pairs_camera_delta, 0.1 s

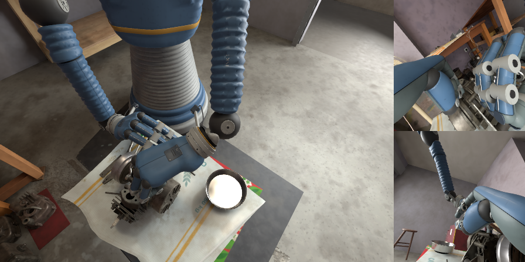R -97 37 671, 87 49 0, 15 -25 -96, 1, tips 26 64 196, 38 100 201, 7 83 199, -22 82 194. L -160 169 588, -39 69 61, 78 -11 62, 0, tips 37 -70 129, 33 -67 194, 10 -70 120, -18 -65 106. Camera 722, 1 -57 -82

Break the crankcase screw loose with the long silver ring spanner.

R: position x=+4 y=+7 z=+25 rotation rx=-0.1 ry=+0.1 rz=+0.2 grip=-1 thumb thumb_x=+2 thumb_y=+18 thumb_z=-6 index index_x=-1 index_y=-21 index_z=-5 middle middle_x=+1 middle_y=-5 middle_z=-2 ring ring_x=+0 ring_y=+0 ring_z=+0 | L: position x=+2 y=+9 z=+20 rotation rx=+0.0 ry=+1.0 rz=-0.4 thumb thumb_x=+1 thumb_y=-1 thumb_z=-1 index index_x=+0 index_y=+3 index_z=-1 middle middle_x=+0 middle_y=+0 middle_z=+0 ring ring_x=+0 ring_y=+0 ring_z=+0
